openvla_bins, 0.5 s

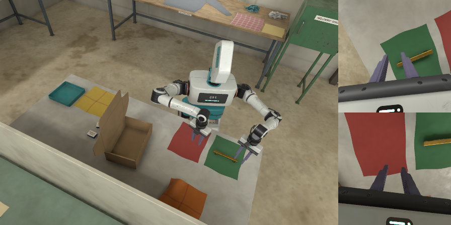R 176 184 1439, -7 65 75, 76 53 -39, 40. L 435 289 1378, -23 73 64, -75 -55 35, 40. Base. Camera 1327, 7 -65 -75

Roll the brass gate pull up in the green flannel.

136 138 125 125 159 164 79 132 135 123 141 94 70 79 128 128 128
